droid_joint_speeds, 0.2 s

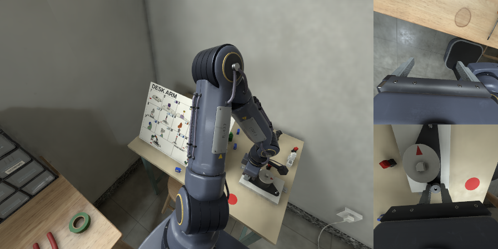R joints 45 23 -72 127 54 37 26, -16 -482 42, 0 0 -100, 0 100 0, 23. L joints -28 -35 -51 112 -45 85 -7, 190 470 235, 0 0 -100, 17 -99 0, 110. Torso joints 423. Base. Camera 14 -66 715, 37 -56 -74, -83 -56 0

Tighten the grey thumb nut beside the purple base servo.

[-0.19, 0.30, -0.36, 0.00, 0.36, 0.28, 1.70, 1.00, 0.00, 0.00, 0.00, 0.00, 0.00, 0.00, 0.00, 0.00, 0.000, 0.000, 0.000, 0.00]
